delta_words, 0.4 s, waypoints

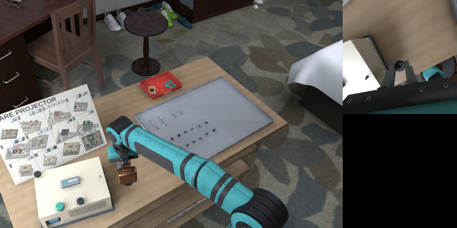R -128 1100 763, 0 100 0, 97 0 25, 24. Camera 1216, 4 72 70, 100 -6 0

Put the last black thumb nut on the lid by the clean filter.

R left 78 up 27 near 47 ccw 26 close 12
